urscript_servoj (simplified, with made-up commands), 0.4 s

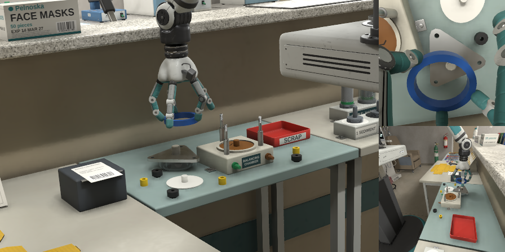R joints -13 52 89 0 40 -9, 630 133 142, -1 -1 -100, 93 37 -1, 83, tips 0 -50 146, 93 -30 144, 29 40 146, -29 40 147, -95 -31 143. Torso joints 799. Base. Camera -678 972 532, 81 -53 -26, -56 -82 -6
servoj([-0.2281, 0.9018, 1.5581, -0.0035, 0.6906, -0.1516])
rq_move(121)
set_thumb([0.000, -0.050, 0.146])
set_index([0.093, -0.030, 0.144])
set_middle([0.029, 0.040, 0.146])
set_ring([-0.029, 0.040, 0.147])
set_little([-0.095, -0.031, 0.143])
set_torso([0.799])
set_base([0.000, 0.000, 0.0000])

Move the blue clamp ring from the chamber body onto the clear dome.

servoj([-0.2490, 1.0399, 1.4551, 0.0050, 0.6491, -0.2625])
rq_move(144)
set_thumb([0.000, -0.034, 0.142])
set_index([0.090, -0.029, 0.145])
set_middle([0.019, 0.027, 0.143])
set_ring([-0.018, 0.027, 0.143])
set_little([-0.093, -0.030, 0.144])
set_base([0.000, 0.000, 0.0001])
